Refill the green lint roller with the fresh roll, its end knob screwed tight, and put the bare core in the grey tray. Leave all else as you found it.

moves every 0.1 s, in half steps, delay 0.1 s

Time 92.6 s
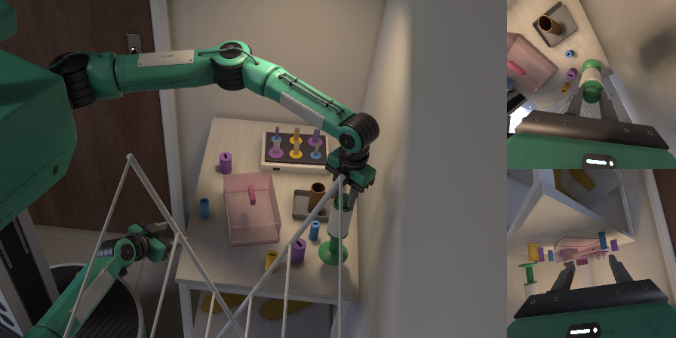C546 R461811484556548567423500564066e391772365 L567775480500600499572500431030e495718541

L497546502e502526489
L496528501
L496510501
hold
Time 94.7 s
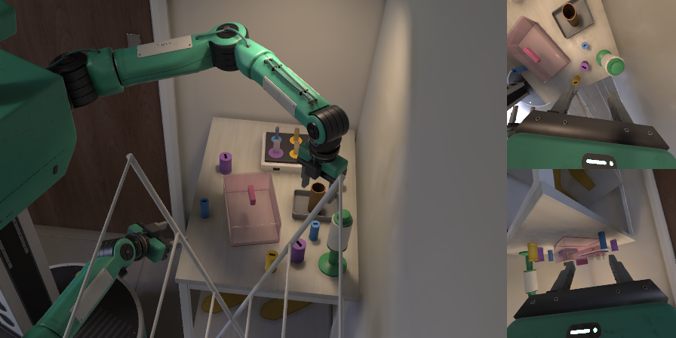C546 R461811484556548567423500564066e391772365 L547764481501600499574499433065e492710559

L480494499
L493496500
hold
hold
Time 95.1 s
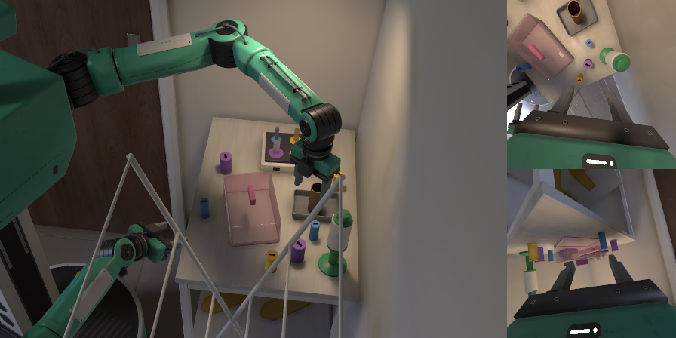C546 R461811484556548567423500564066e391772365 L545764482500600499574499433065e492710560

hold
hold
hold
hold
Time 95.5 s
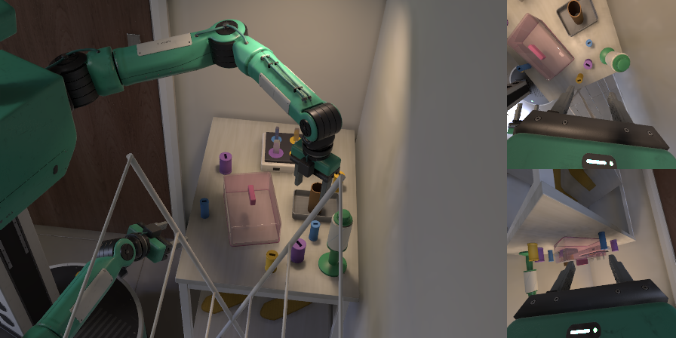C546 R461811484556548567423500564066e391772365 L545764482500600499574500433065e492710560

hold
hold
hold
hold
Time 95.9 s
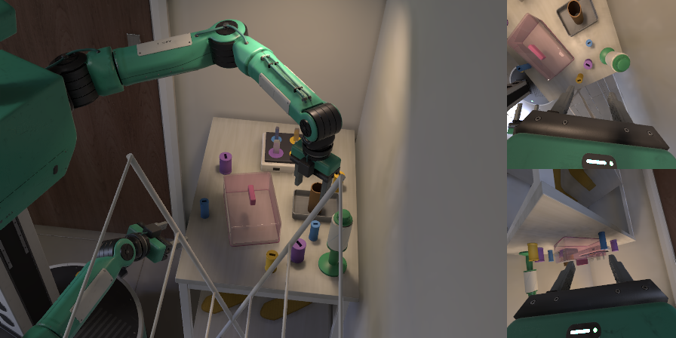C546 R461811484556548567423500564066e391772365 L545764482500600499574500433065e492710560

done
